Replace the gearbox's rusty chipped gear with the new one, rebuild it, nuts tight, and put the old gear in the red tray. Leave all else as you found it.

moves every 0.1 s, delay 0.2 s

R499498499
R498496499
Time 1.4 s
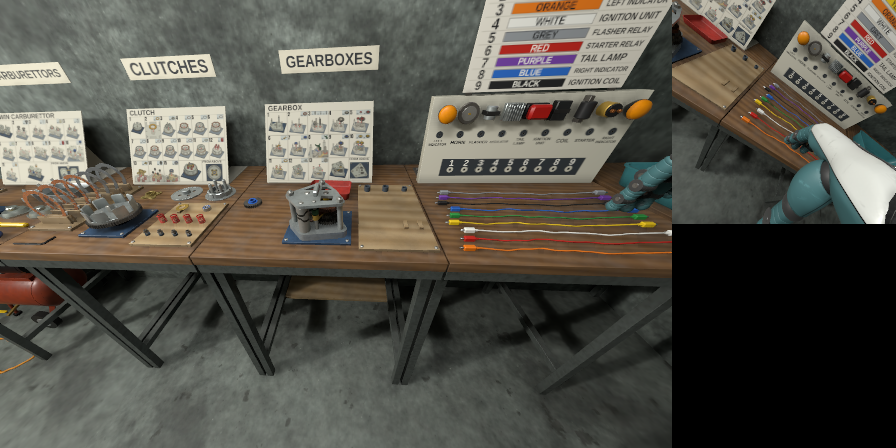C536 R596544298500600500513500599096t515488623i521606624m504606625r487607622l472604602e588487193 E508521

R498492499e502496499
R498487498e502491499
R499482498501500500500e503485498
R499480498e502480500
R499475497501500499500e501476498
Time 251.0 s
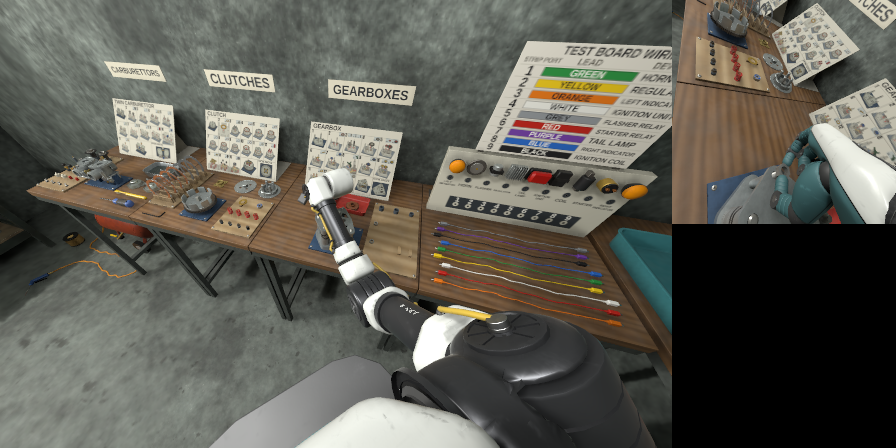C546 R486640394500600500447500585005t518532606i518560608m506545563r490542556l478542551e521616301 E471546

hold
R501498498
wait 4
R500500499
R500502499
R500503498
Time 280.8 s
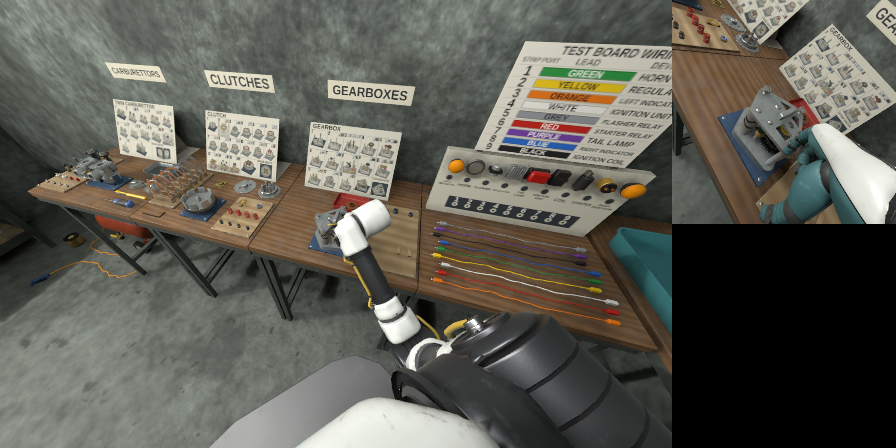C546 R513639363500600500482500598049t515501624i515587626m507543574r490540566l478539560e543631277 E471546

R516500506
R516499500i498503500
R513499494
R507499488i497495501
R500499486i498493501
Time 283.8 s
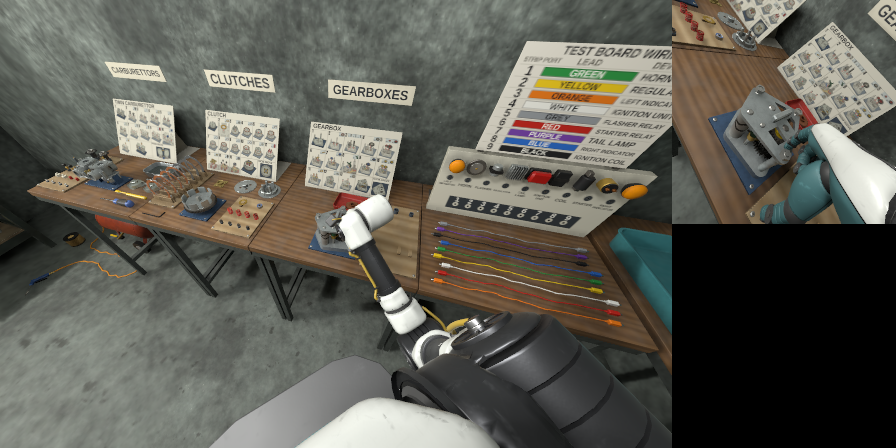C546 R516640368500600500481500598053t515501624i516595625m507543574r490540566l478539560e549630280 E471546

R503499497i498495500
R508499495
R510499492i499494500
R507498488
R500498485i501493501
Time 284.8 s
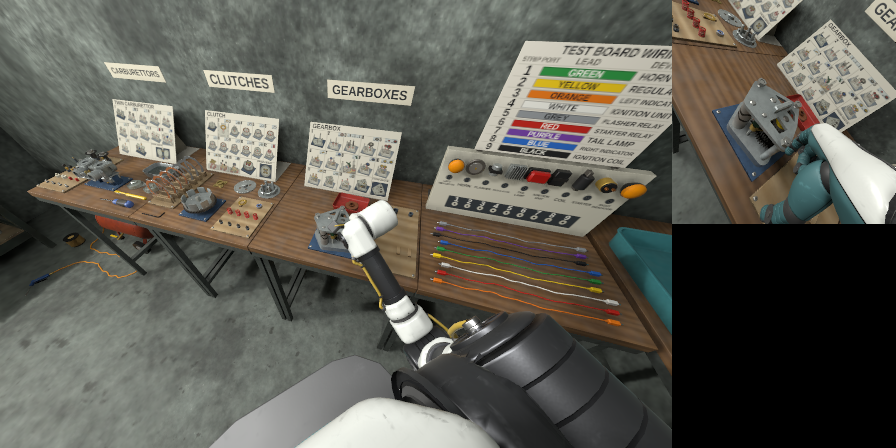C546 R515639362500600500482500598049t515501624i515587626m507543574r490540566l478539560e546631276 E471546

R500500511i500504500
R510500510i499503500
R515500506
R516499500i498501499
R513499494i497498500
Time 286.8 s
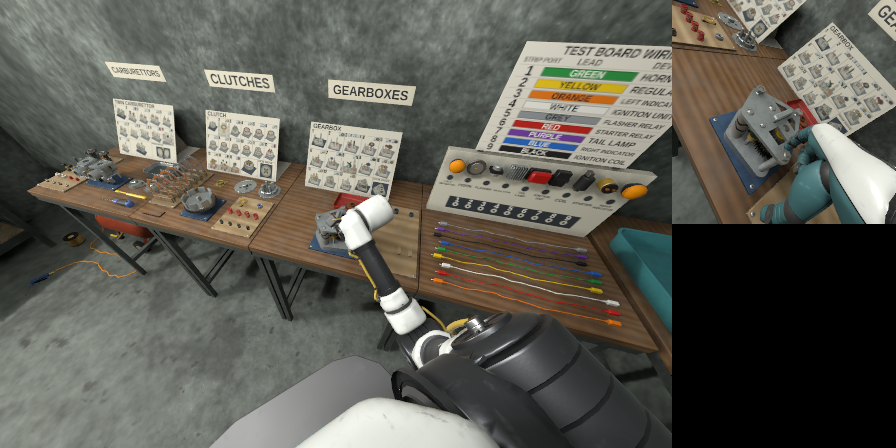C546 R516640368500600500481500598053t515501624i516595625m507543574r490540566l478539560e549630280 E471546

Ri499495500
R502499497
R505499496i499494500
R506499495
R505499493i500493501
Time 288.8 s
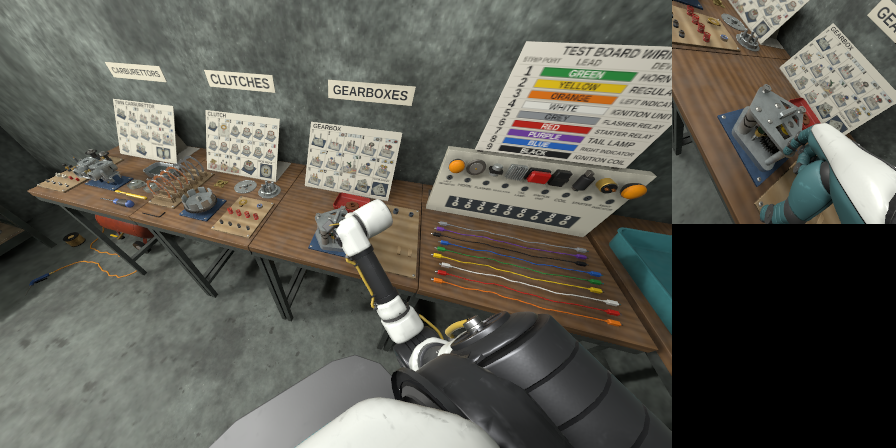C546 R514639363500600500482500598049t515501624i515587626m507543574r490540566l478539560e545631277 E471546

R500500507i500510498
R502499506i499508498
R503499504i499503499
R503499502i499499500
R504500501i500496501
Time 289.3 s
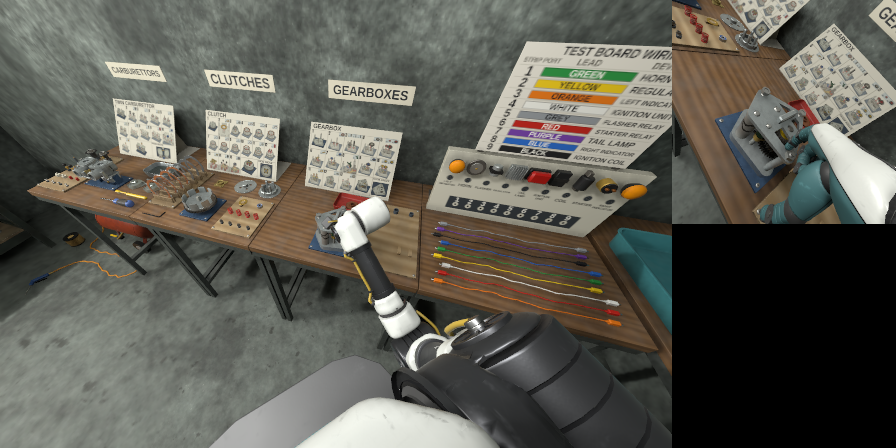C546 R514639366500600500481500598054t515501624i515597624m507543574r490540566l478539560e546630279 E471546

R504500501i500495501
R505500500i500495501
R506500499i500494501
R505499497i500494501
R505499495i499493502
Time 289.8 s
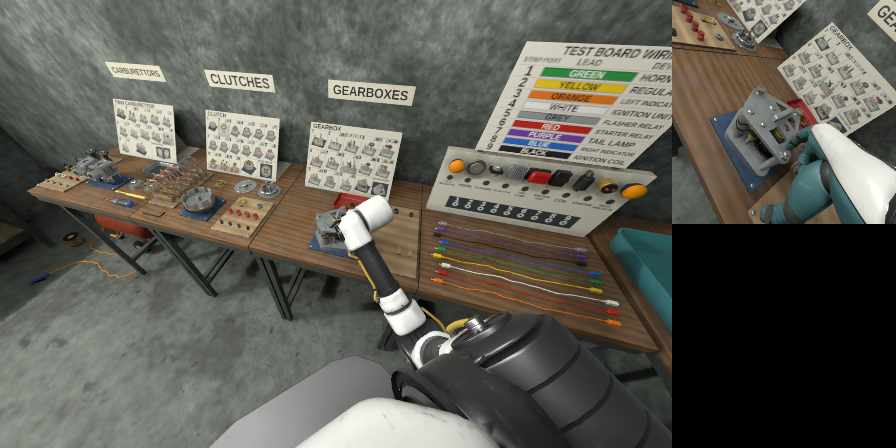C546 R516639367500600500481500598053t515501624i515597624m507543574r490540566l478539560e550630279 E471546

R504500493i499492502
R502500492i500491502
R500500492i501490501
R499501492i501489501
R497501492
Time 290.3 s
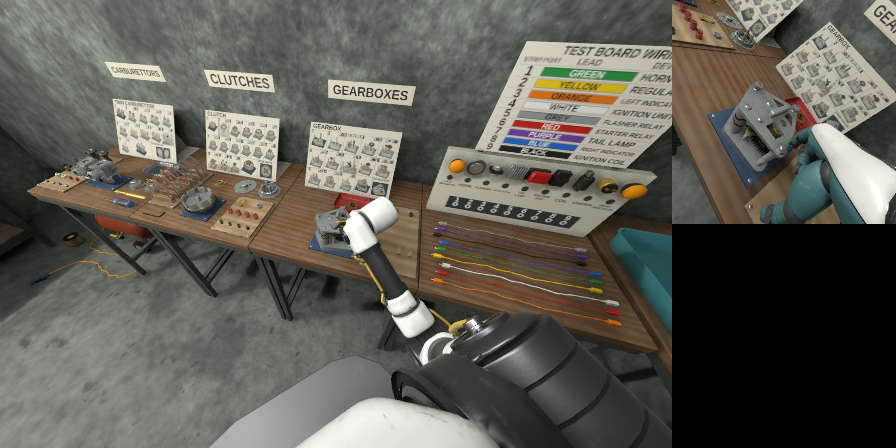C546 R518639365500600501482499598053t515501624i514595625m507543574r490540566l478539560e553630278 E471546

R494501492i502490501
R492501493i504489501
R499498499500500500500
Ri506486502
Ri506486502
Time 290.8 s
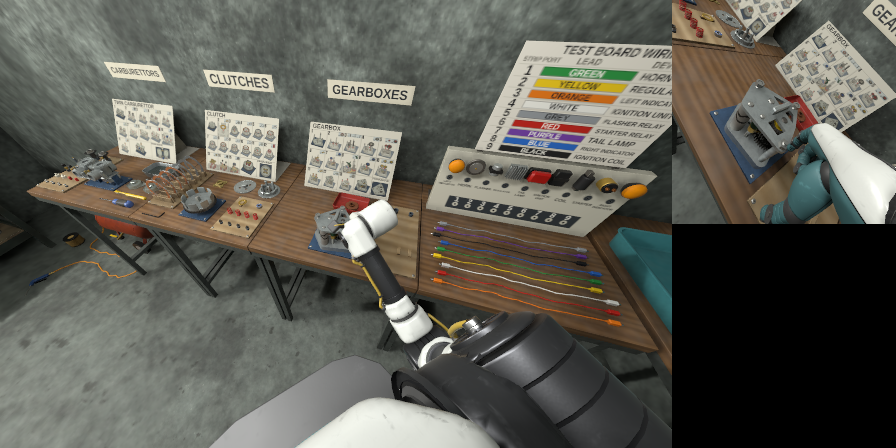C546 R518639363501600501483499599053t515501624i512595624m507543574r490540566l478539560e551631276 E471546

hold
Ri505487501
hold
Ri505487501
R499495499
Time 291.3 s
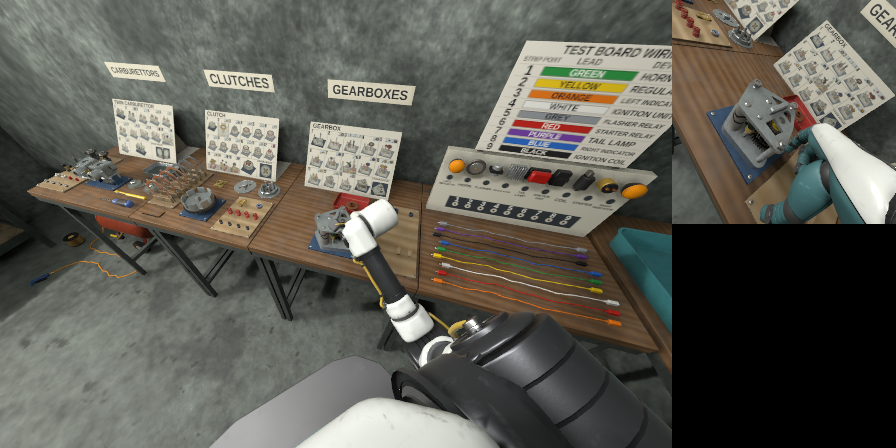C546 R519639364501600502484498599052t515501624i514593625m507543574r490540566l478539560e551630276 E471546

R503491502
R498487505i504488501
R490486509i499505500
R477490515i497510500
R466495521i497510499
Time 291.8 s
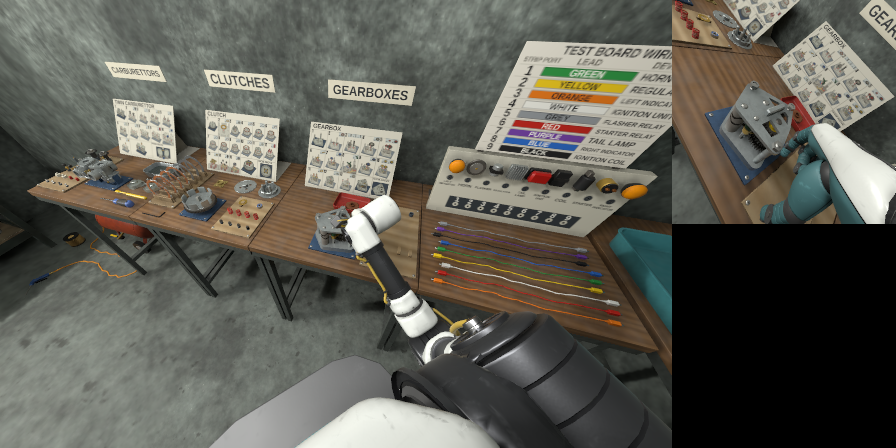C546 R518635367500600501482499598046t515501624i518582626m507543574r490540566l478539560e551629281 E471546

R457499526
R452499528i499502499
R453499528
R457499526
R466502520
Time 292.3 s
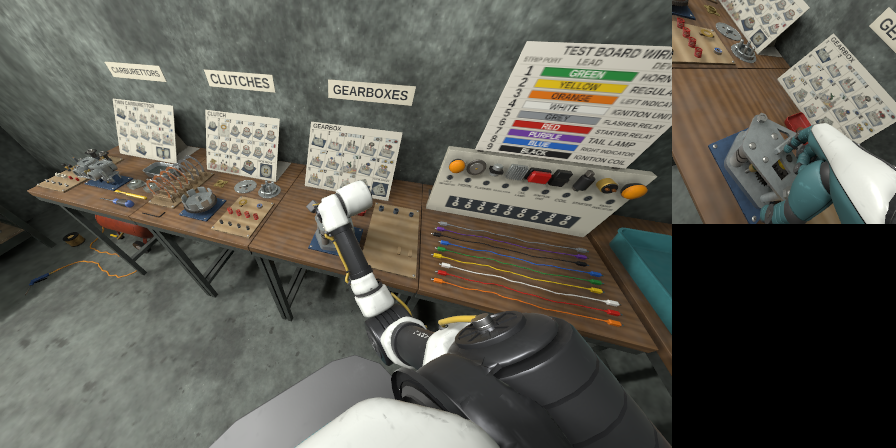C546 R497635380501600500482500598051t515501624i515592625m507543574r490540566l478539560e523624290 E471546

R476506513
R488509503
R497509495
R505506492
R510501492
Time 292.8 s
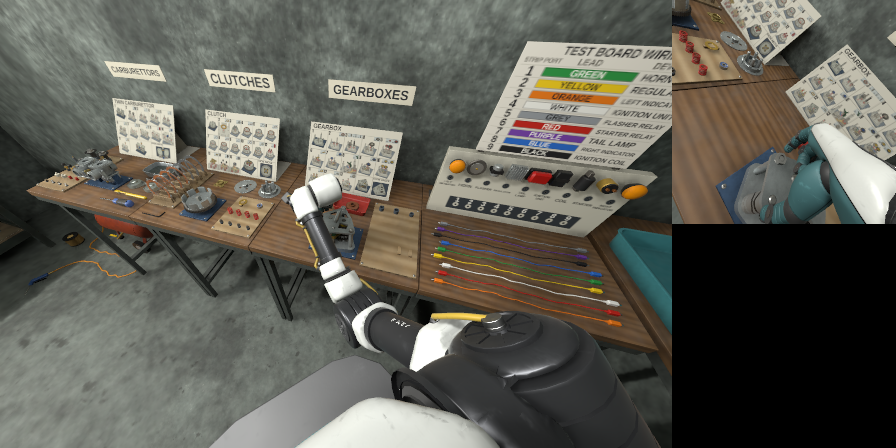C546 R487638386501600501482499598051t515501624i515592625m507543574r490540566l478539560e515621291 E471546

R510500490
R507500487i499495501
R499501486i500493502
R491500487i501491502
R484499492i502490502
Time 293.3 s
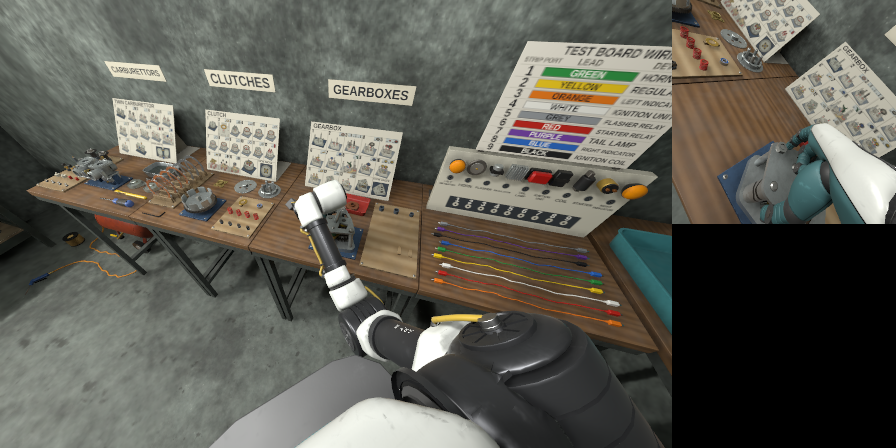C546 R490639381501600502483498598054t515501624i513598624m507543574r490540566l478539560e517624288 E471546

R479498497i505491502
R477498502i505491502
R479499507i506493501
R485501509i506498501
R499503511i505509500
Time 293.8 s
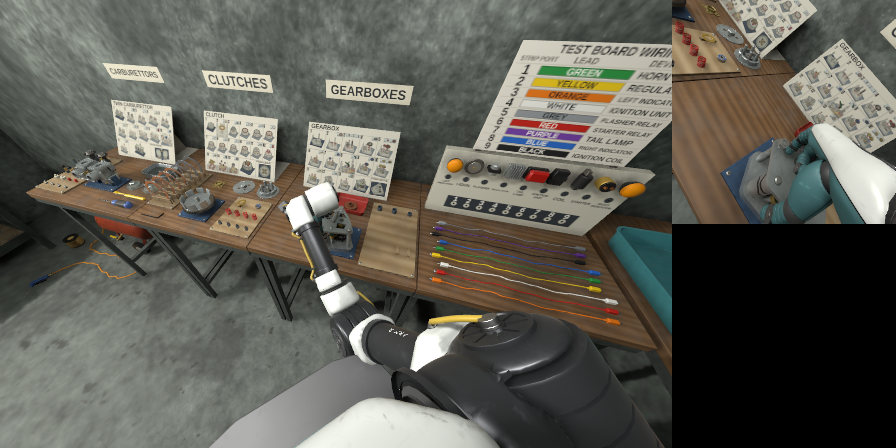C546 R484638382501600502486498599045t515501624i514579626m507543574r490540566l478539560e509622288 E471546

R514502508i501508499
R519500501i499508499
R516499493i498506499
R511498487
R500498485i497495501
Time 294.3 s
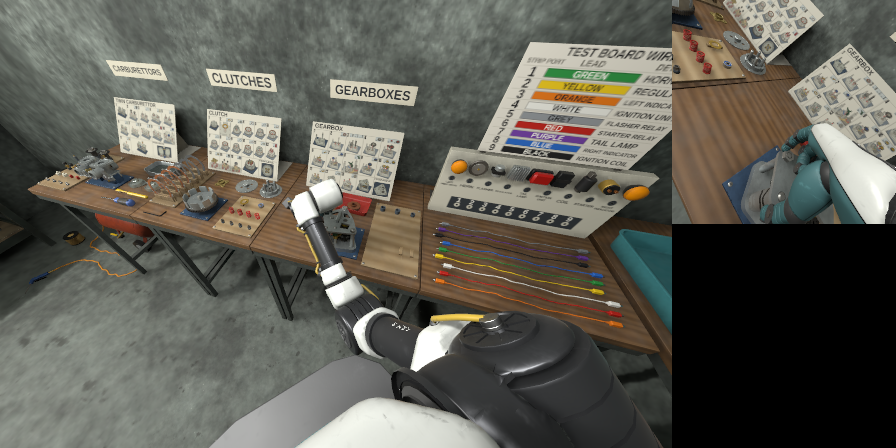C546 R490639384500600501482499598055t515501624i519599625m507543574r490540566l478539560e518623289 E471546

R491498486i497491501
R483498491i498489502
R478497496i502486502
R478498501i504487503
R487501506i505484503
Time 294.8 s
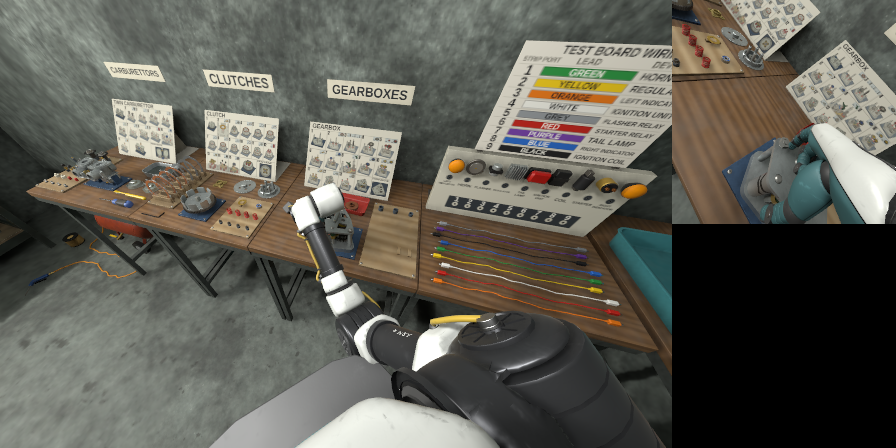C546 R486638381501600502484498599056t515501624i511601623m507543574r490540566l478539560e512623287 E471546

R501503508i504486502
R512500510i502495500
R512499506i500504500
R509499502i498508500
Ri497508499
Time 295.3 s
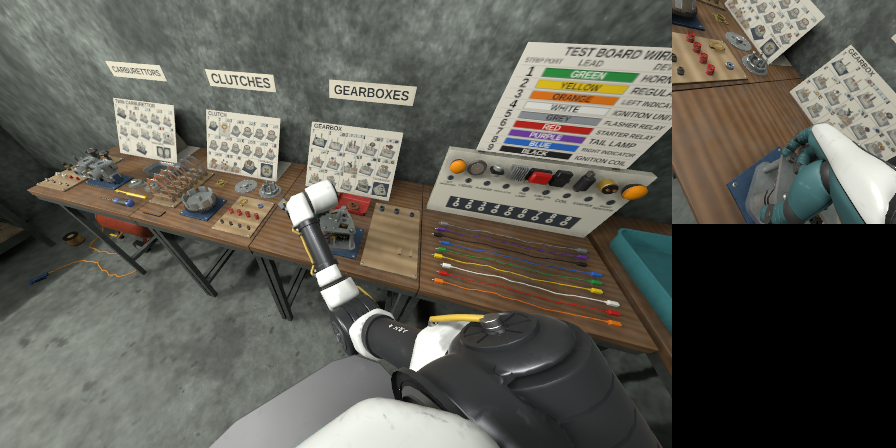C546 R486639385500600501481499598048t515501624i519585626m507543574r490540566l478539560e515621291 E471546

Ri497504499
Ri496501499
Ri496499500
Ri496497500
R501498497i498496500
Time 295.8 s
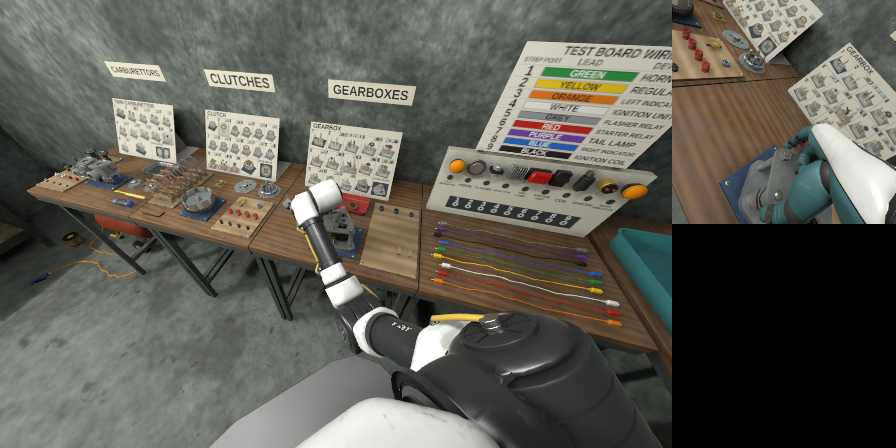C546 R487640385500600501482499598053t515501624i515596625m507543574r490540566l478539560e515622290 E471546

R506498496i499495500
R510498494i500494501
R508498490i501494501
R502498487i501494501
R494499487i502494501
